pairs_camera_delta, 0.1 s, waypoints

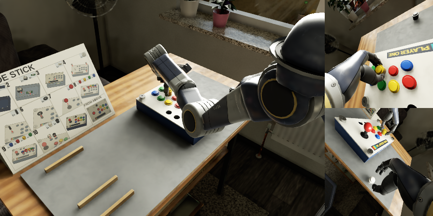R 330 -22 1068, -1 78 62, -90 -27 33, 39, tips 15 19 124, 24 73 126, 6 74 125, -10 40 66, -21 39 59. L 24 -71 1115, -2 78 62, -29 59 -75, 23, tips 15 -29 124, 24 -66 125, 7 -66 124, -10 -43 56, -22 -42 51. Base. Camera 715, 2 -78 -62

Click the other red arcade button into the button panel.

R: position x=+0 y=+0 z=+1 rotation rx=+0.3 ry=+0.1 rz=+0.5 grip=-1 thumb thumb_x=+0 thumb_y=+0 thumb_z=+0 index index_x=+0 index_y=-1 index_z=+0 middle middle_x=+0 middle_y=-1 middle_z=+0 ring ring_x=+0 ring_y=+1 ring_z=-1 little little_x=+1 little_y=+0 little_z=+0 | L: position x=+0 y=+1 z=+1 rotation rx=-0.2 ry=-0.6 rz=-0.5 grip=-14 thumb thumb_x=+1 thumb_y=-9 thumb_z=-2 index index_x=-1 index_y=+3 index_z=-1 middle middle_x=+0 middle_y=+5 middle_z=-2 ring ring_x=+0 ring_y=+0 ring_z=+0 little little_x=+1 little_y=+1 little_z=+1 | base forward=+0 left=+0 turn_left=-0.1
